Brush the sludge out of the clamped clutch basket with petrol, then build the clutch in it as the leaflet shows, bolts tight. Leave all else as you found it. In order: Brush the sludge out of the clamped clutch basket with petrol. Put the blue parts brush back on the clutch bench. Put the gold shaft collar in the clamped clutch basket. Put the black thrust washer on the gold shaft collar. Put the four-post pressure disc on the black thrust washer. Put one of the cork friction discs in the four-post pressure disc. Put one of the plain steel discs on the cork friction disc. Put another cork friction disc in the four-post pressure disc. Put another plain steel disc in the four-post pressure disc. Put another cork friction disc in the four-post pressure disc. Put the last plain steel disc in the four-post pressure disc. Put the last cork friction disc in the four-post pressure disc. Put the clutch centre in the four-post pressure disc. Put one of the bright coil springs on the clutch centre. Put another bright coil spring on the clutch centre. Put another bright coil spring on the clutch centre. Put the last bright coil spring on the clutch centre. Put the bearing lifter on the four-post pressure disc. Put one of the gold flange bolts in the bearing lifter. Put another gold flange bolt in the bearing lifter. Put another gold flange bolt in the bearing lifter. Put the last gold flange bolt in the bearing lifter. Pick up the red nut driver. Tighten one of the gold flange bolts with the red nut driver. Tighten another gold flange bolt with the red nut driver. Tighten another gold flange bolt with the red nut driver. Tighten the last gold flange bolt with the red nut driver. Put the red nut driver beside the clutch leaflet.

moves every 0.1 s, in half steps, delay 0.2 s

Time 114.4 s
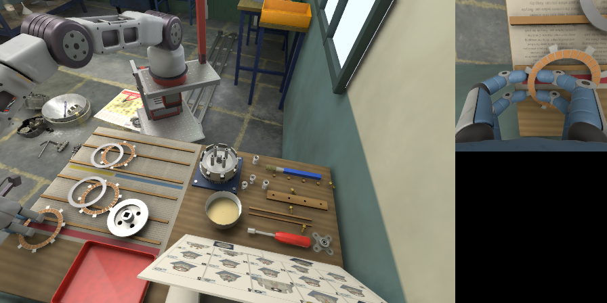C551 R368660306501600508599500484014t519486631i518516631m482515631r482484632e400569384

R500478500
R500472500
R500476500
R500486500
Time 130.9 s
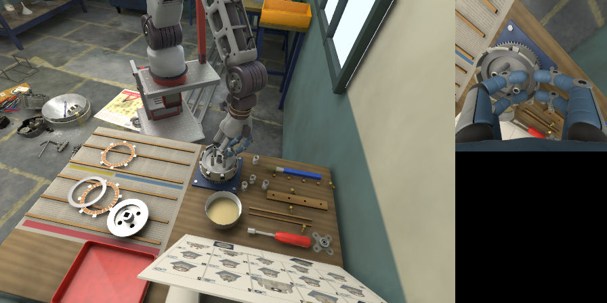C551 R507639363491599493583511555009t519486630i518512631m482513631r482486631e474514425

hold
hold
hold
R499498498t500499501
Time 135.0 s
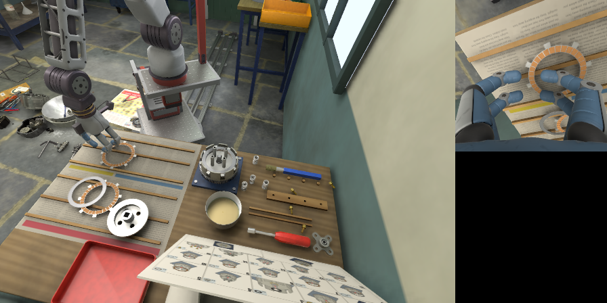C551 R399653375500600500590500457027t519479631i518522631m482522631r482479631e416511422

hold
R500514500500498500500
R501528502500494500500
R501532502
R501526502
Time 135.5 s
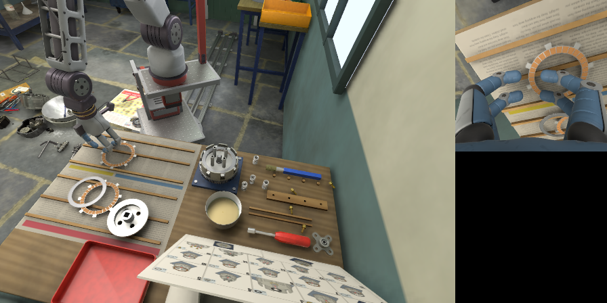C551 R399655375500600500591500458027t519479631i518522631m482522631r482479631e416511421

R500516500
hold
R500500500
hold
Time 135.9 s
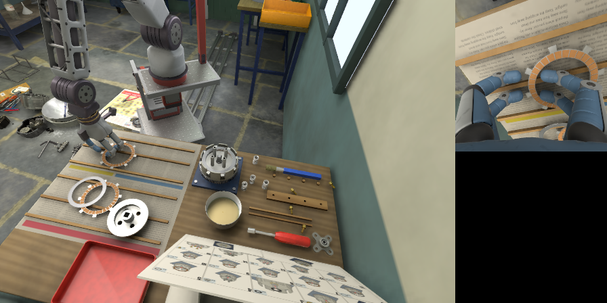C551 R399659375500600500591500459027t519479631i518522631m482522631r482479631e415514417

Rt500503500i500498500m500498500r500502500
Rt500507500i500495500m500495500r500505500
Rt500506500i500495500
Ri500495500m500495500r500505500
Rt500502500i500494500m500495500r500505500
Rm500495500r500505500
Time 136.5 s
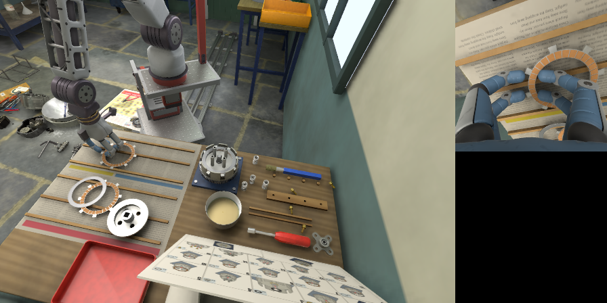C551 R399659375500600500591500459017t519485631i518518631m482518631r482483631e415514417

Rt500498499i500498499m500498499r500502499
Rt500501498i500495496m500494496r500506496
R500500500
R500490500r500506497
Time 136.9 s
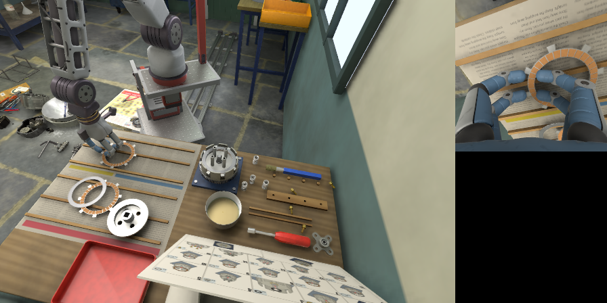C551 R399659375500600500591500459015t519484630i518515631m482516632r482484631e415514417

R500478500m500495498
R500474500i500496499
R500476500
R500486500
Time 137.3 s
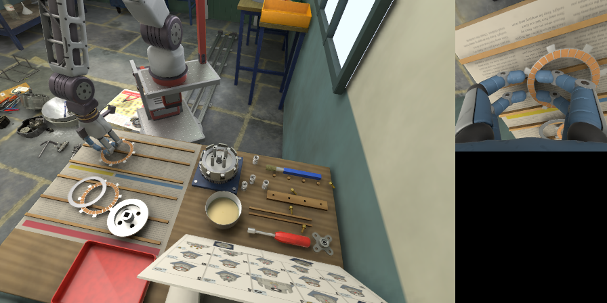C551 R399657375500600500591500459014t519484630i518514630m482515630r482484631e415513419

hold
hold
hold
R516484497498506499500
R536470496497512497500
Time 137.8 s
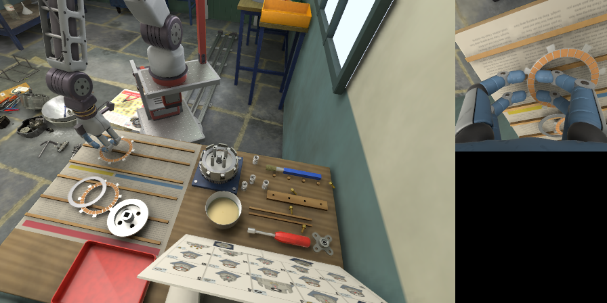C551 R399654375500600500591500459014t519484630i518514630m482515631r482484631e416511421

R559464495497514497500
R575466493497514497500
R585466492497512497500
R585470492497512497500
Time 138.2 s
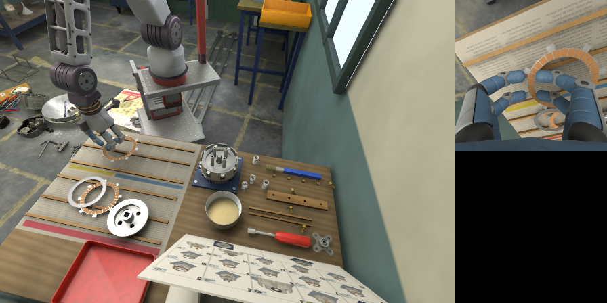C551 R406649374501600498588498453014t519484630i518514630m482515631r482484631e421508425

R587472491497512497500
R587474491497512497500
R587478491499512496500
R587478491499512496500
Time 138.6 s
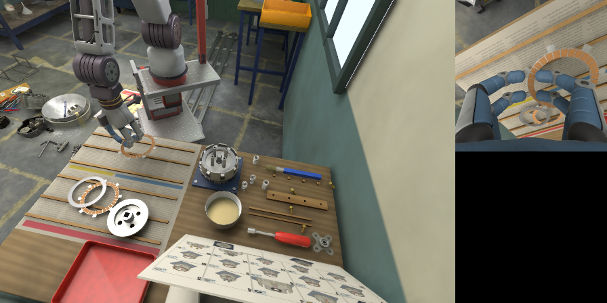C551 R425642373502600496583496445014t519484630i518514630m482515631r482484631e431504430

R587478491497512497500
R588480493496512495500
R590482492496512495500
R589482491499510496500
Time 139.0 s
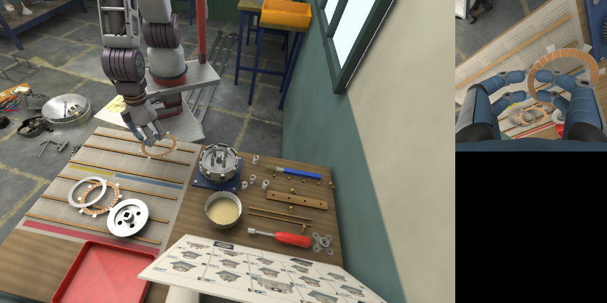C551 R444637371503600494578494437014t519484630i518514630m482515631r482484631e439502433

R589484491499510496500
R588486493497512497500
R588488493496514495500
R589490491498514494500
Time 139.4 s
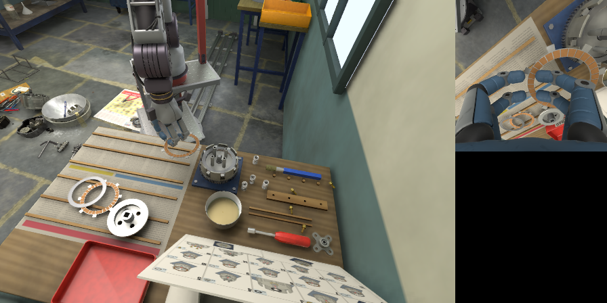C551 R463634368505600492572491431014t519484630i518514630m482515631r482484631e447502435

R590496492498514494500
R584502494496514495500
R559514495496512495500
R532522497499510496500
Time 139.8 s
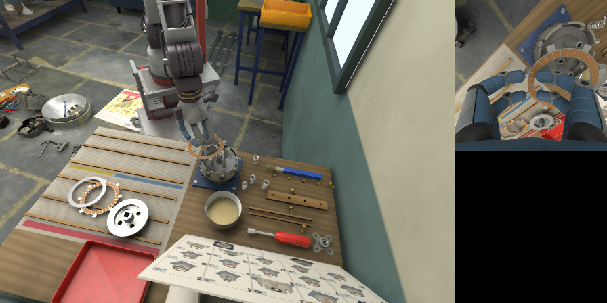C551 R480632367506599490565488425014t519484630i518514630m482515631r482484631e454503435

R514518498
R506508498499502498500
R500502500
hold
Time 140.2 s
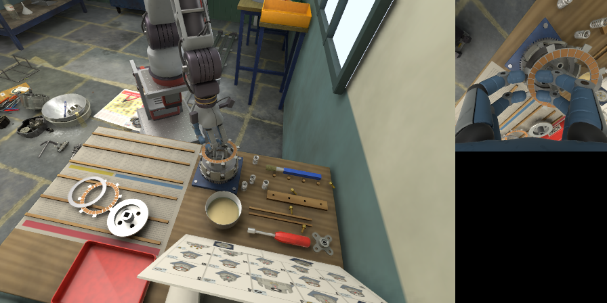C551 R491635366508599488558486420014t519484630i518514630m482515631r482484631e459505432

hold
R500500500
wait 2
R499512502
R499522502498498501500
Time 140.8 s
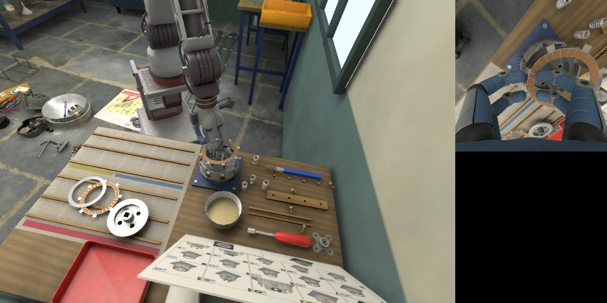C551 R491635366508599487557485420014t519484630i518514630m482515631r482484631e459505432

R499524502
R500520500
R500512500
hold
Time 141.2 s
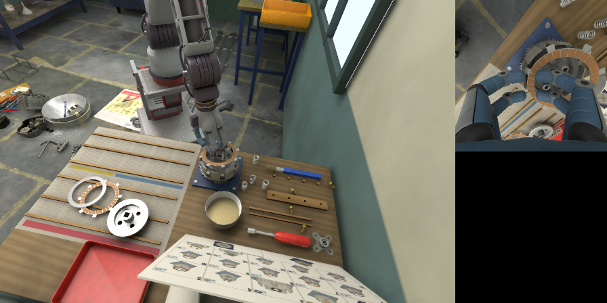C551 R491638366508599487558484420014t519484630i518514630m482515631r482484631e460506430

R500500500
hold
Ri500497499m500497499r500505498
Rt500501500i500499500m500499500r500502500
Rt500499500i500501500m500501500r500499500
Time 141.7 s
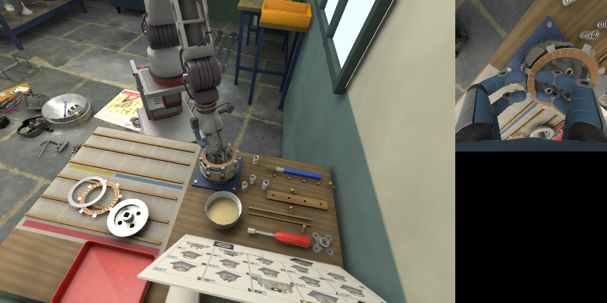C551 R491641366508599487558484420014t519484630i518514630m482515631r482484631e460507429

hold
Rt500499500i500501500m500501500
Rt500498500i500502500m500502500r500498500
Rt500497500i500504500m500504500r500497500
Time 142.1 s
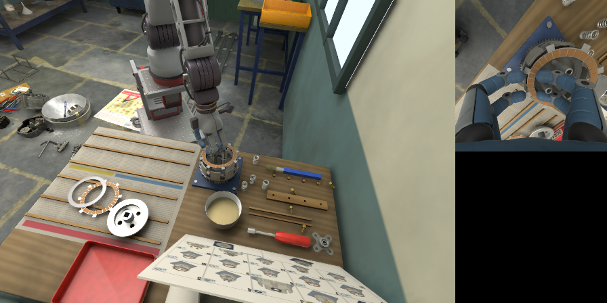C551 R491640366508599487558484420015t519484630i518515630m482516631r482483631e460507429

Rr500496500
Ri500502500m500504500r500498500
hold
hold
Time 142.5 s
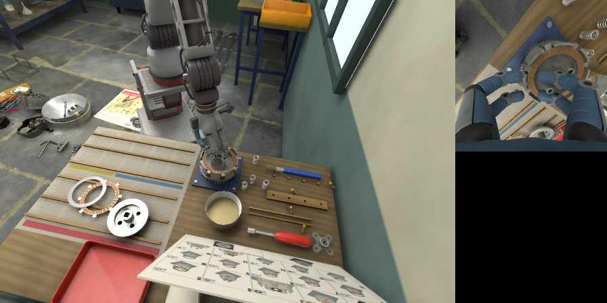C551 R491640366508599487558484420021t519481630i518518630m482519631r482480631e460507429

Rm500502500
hold
R502498499
R502494499
R500488500
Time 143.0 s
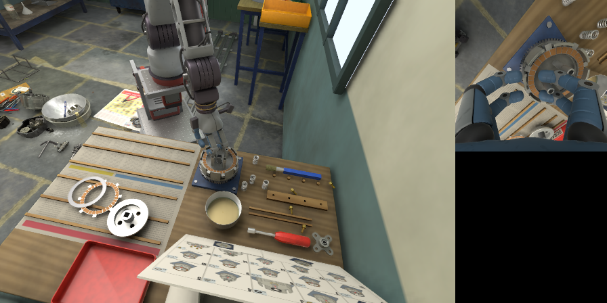C551 R491640366508599486558484420022t519480630i518518630m482520631r482480631e460507429

R499486498
R499488498
R500492500i500501500m500499500
hold
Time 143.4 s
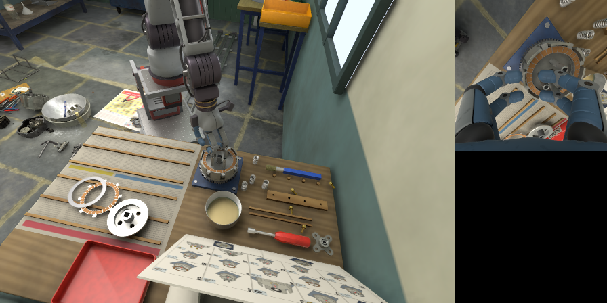C551 R491638366508599486558484420022t519480630i518518630m482521631r482480631e460506431

hold
Ri500501500
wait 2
R488486495502494499500t500503500i500496500m500497500r500504500
R471472486502488501500t500501500i500498499m500498499r500502499
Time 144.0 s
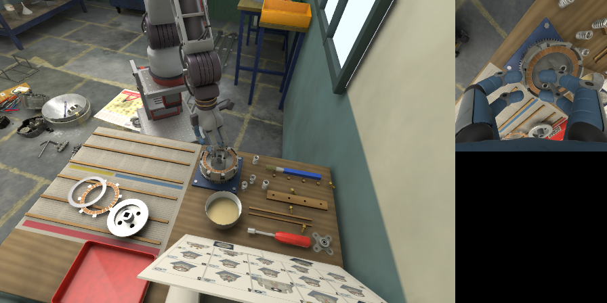C551 R491637366508599486558484420023t519480630i518520631m482520631r482480631e459506431

R444474473501484504500t500503499i500494498m500494498r500506498
R423484464501482504500t500501500i500498500m500498500r500502500
R408492458503482503500i500498500m500498500r500502500
R406500457503482503500t500503499i500495498m500495498r500505498
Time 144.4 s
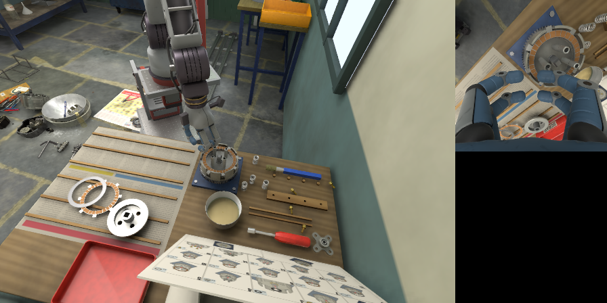C551 R483633362508599489566486426017t519483630i518516629m482517629r482484630e456504432

R408504456501482504500t500501501i500501501m500500501r500500501
R408506458501484504500t500502499i500498499m500497499r500503499
R408510458501484504500t500499501i500503502m500502502r500497502
R408512458501484504500m500502501r500498501
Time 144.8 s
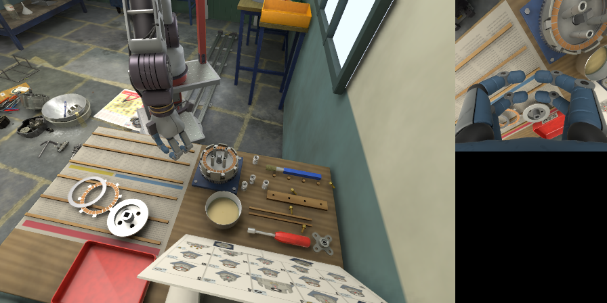C551 R463633353508599491575489435013t519484630i518514629m482514629r482486629e447506427

R408514458501484504500
R408516458501484504500
R408520458501484504500
R410522458503484503500
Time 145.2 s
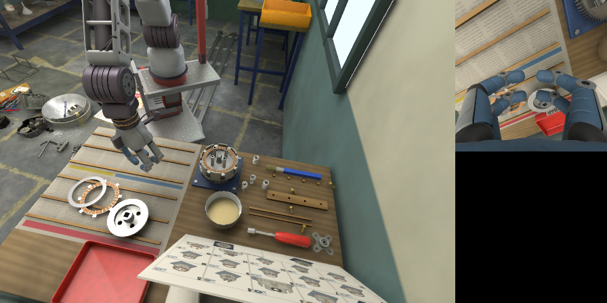C551 R443635344507600494583491445016t519484630i518516631m482516630r482484631e439510419

R411528459503484503500
R413534461501484502500
R420540463501484502500
R430546468503482503500
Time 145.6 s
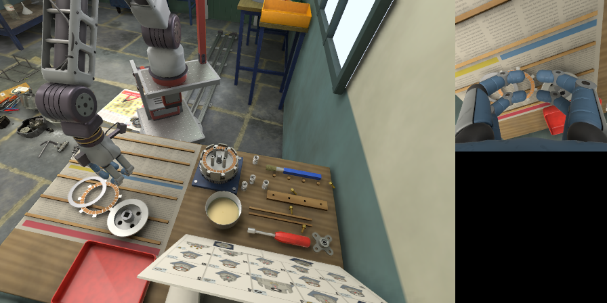C551 R423641335506600497589494455016t519484630i518516631m482516630r482484631e430517410

R454546478501486504500
R478540490501490502500
R493524496
R498510499
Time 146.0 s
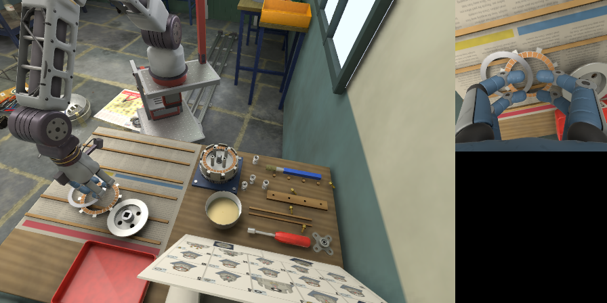C551 R411650329505600499594495466016t519484630i518516631m482516630r482484631e422527402

R500502500
hold
hold
hold
hold
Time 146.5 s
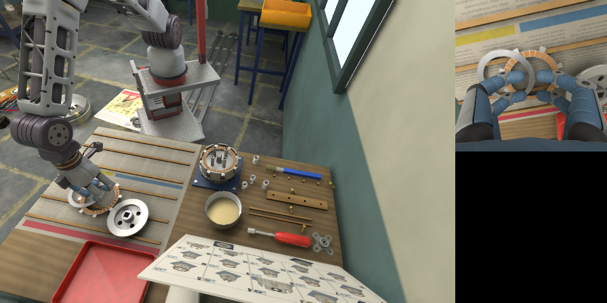C551 R410652329504600499594495467016t519484630i518516631m482516630r482484631e421529400

R498514501
R498526501498498501500
R500530500
R500524500
R500516500
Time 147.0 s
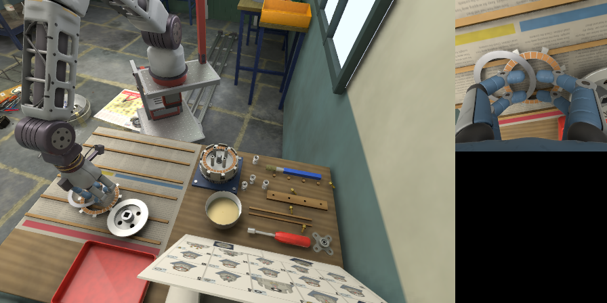C551 R410655329504600499594495467016t519484630i518516631m482516630r482484631e421530399

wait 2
Rt500502500i500498500m500498500r500502500
Rt500506500i500495500m500495500r500505500
hold
Ri500495500m500495500r500505500
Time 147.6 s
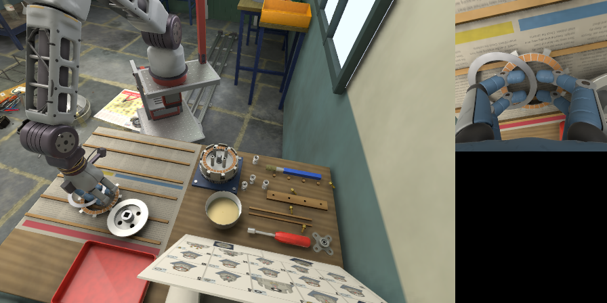C551 R410659329504600498595495468016t519484630i518516631m482516631r482484631e420532397

Rt500498500i500500499m500495500r500505500
Rt500499500i500498499m500498499r500502499
Rt500502498i500494496m500494496r500505496
Ri500494497m500495496r500505497
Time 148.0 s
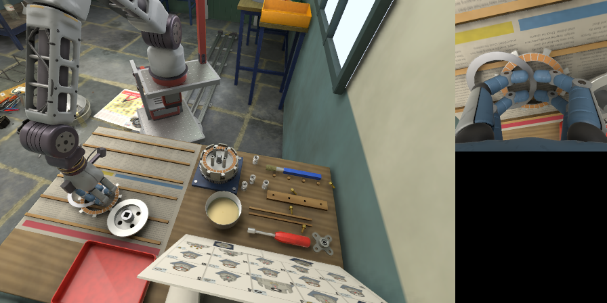C551 R410659329504600498595495468007t519489631i518512631m482512631r482489631e420532397

hold
hold
R500498500
R500490500
R500480500
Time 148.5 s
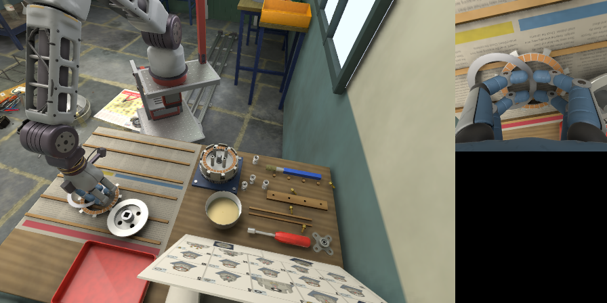C551 R410659329504600498595495468007t519488630i518511630m482511631r482489630e420532397

R500474500
R500474500
R499484498
hold
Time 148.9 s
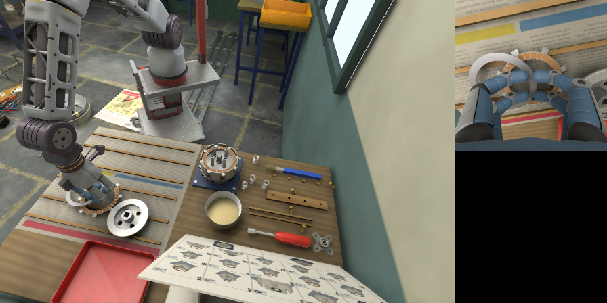C551 R410656329504600498595495468007t519488630i518511630m482511630r482489631e421530399

hold
hold
R518484505502508501500
R540468509503516503500
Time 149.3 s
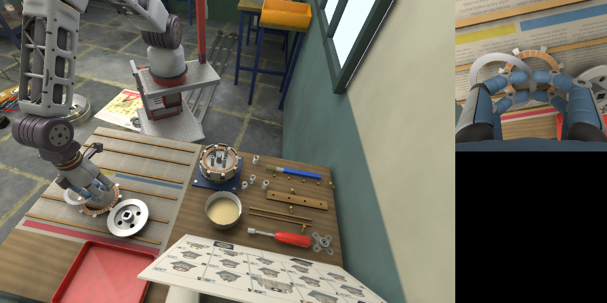C551 R410653329504600498595495468007t519488630i518511630m482511630r482489631e421529400

R564462512503518503500
R577466515503518503500
R586468516503516503500
R589470518505516503500
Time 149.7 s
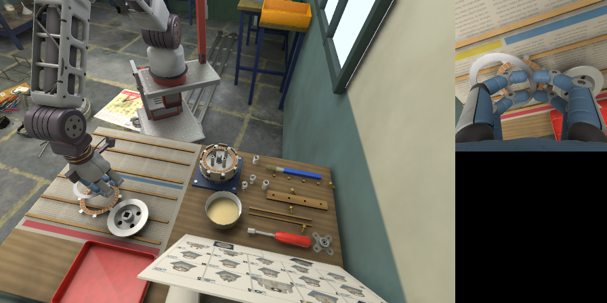C551 R417648331502600499591497459007t519488630i518511630m482511630r482489631e426525402

R591472517505516503500
R591474517502516501500
R591476517502514501500
R589478518503514503500
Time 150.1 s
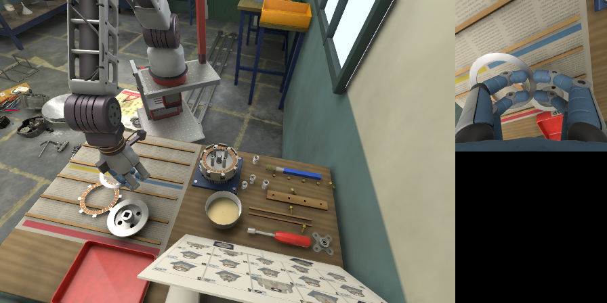C551 R439641335499600502585501447007t519488630i518511630m482511630r482489631e437520406

R591480517503514503500
R591480519502514501500i500496498m500496498r500505497
R591482519502514501500
R591482519503514503500
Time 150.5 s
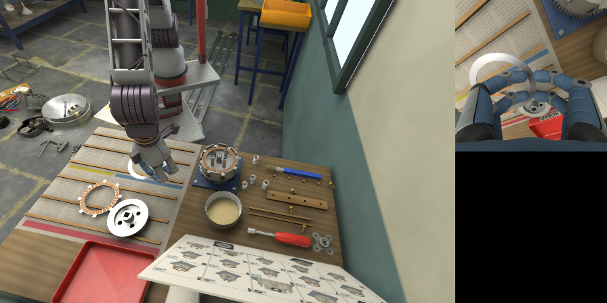C551 R458636339497600504578504438007t519488630i518511630m482511630r482489631e447517410

R591484517503514503500
R591486517502516501500
R591488519501516502500
R593490519501516504500
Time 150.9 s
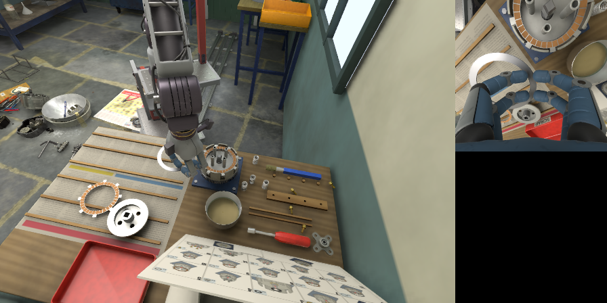C551 R478632343495600506571507430007t519488630i518511630m482511630r482489631e456517413

R593494519503518503500
R586502516503520503500
R562514513501516504500
R536524508501512504500
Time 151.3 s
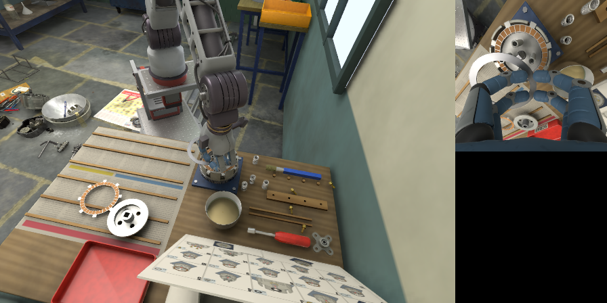C551 R495631346494600507562510422007t519488630i518511630m482511630r482489631e466519414

R516518504501508502500
R506510500
hold
hold
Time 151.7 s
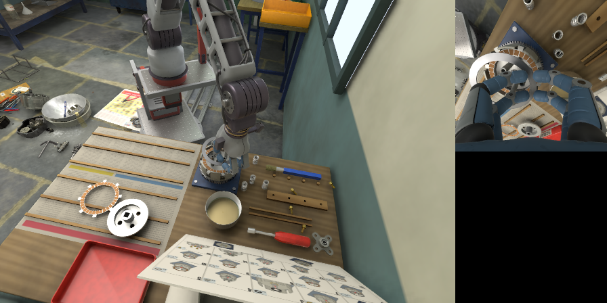C551 R505634348491599509554512417007t519488630i518511630m482511630r482489631e472522413

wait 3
R499510498501500498500
R499522496501502498500
R499526496
R500520500
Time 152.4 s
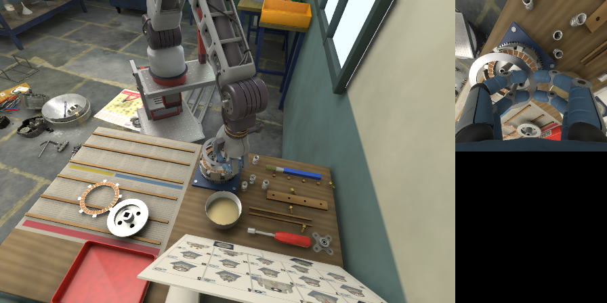C551 R505635348492599509554512417007t519488630i518511630m482511630r482489631e472523412

R500510500
R500502500
R500500500
hold
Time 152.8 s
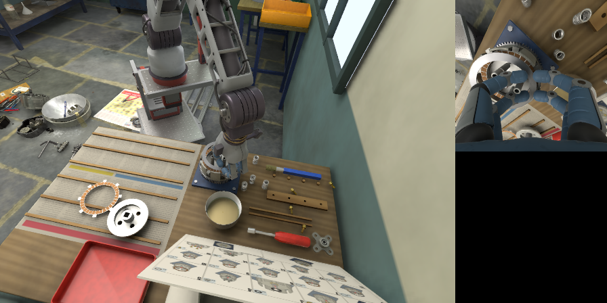C551 R505639347493599509553512416007t519488630i518511630m482511630r482489631e473525410

Ri500497498m500498499r500504497
Rt500501499i500499499m500499499r500501499
Rt500499500i500501500m500501500r500499500
hold
Rt500498500i500501500m500501500r500499500
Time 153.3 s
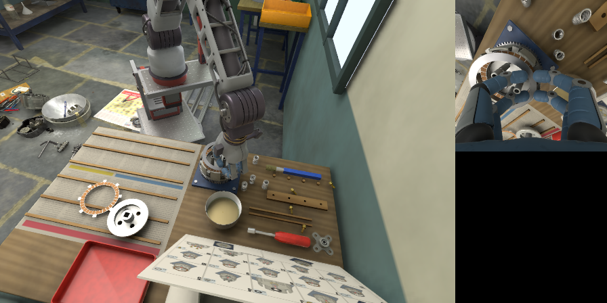C551 R505639347493599509553512416007t519488630i518511630m482511630r482489630e473525410

Ri500502500m500502500r500498500
Rt500497500i500503500m500503500r500497500
Rt500497500r500496500
Rt500497500
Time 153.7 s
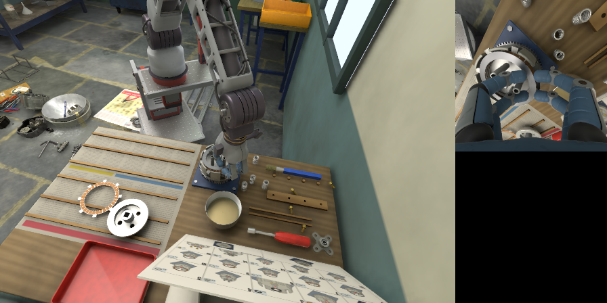C551 R505639347493599509553512416009t519487630i518512630m482512630r482488631e473525410

Rt500497500r500497500
hold
hold
hold
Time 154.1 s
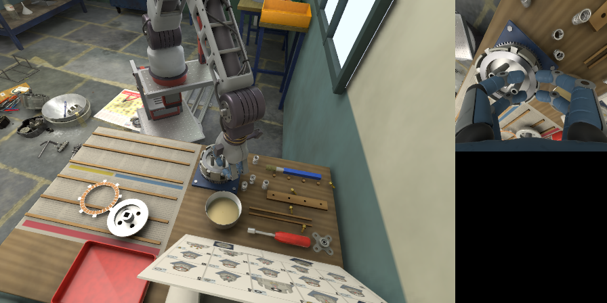C551 R505639347493599509553512416015t519484630i518514630m482515630r482485630e473525410

R500498500
R500494500t500500501
R500488500
R500486500
